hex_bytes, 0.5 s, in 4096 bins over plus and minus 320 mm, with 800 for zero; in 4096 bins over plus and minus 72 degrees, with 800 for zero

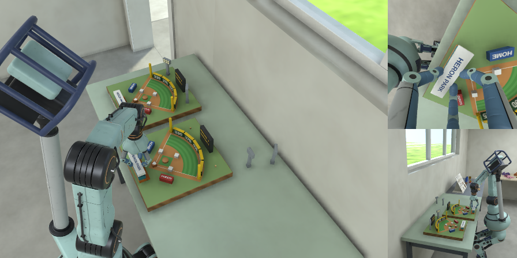R -223 1062 807, -4 100 -2, 90 4 44, 33, tips 0 -28 147, 18 14 145, -19 14 145. Base. Camera 1154, -1 74 68, 100 1 0

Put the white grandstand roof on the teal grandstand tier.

8068038298068137FEDF3800800800800800800807804800800800800
